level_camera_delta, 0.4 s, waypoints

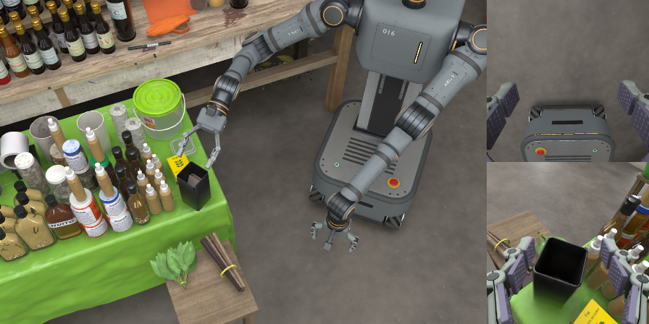R -172 1265 916, -41 38 -83, -91 -18 37, 75. L 244 1582 805, 0 100 0, -92 0 40, 106. Camera 2056, -2 81 58, 100 3 0

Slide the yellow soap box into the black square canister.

R485519537548475498500 L500500500500500500500
